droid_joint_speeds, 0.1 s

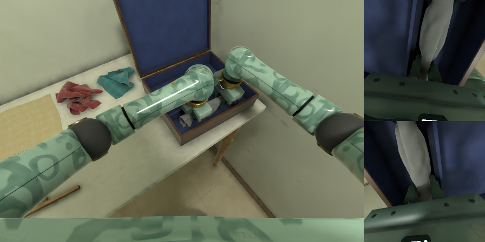R joints 56 22 -57 75 81 -103 -47, 555 -145 32, 12 7 -99, 85 51 14, 26. L joints 54 -3 -64 72 67 -110 37, 496 -46 31, 19 -1 -98, -84 -51 -16, 16. Torso joints 344. Base. Head 0 58. Camera 133 0 566, 53 0 -85, 0 -100 0

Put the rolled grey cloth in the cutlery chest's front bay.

[0.03, -0.07, -0.05, -0.11, 0.05, -0.11, 0.05, 0.80, 0.00, -0.01, 0.08, -0.09, 0.11, 0.04, -0.11, 0.89, 0.000, 0.000, 0.000, 0.00, 0.00, 0.00]
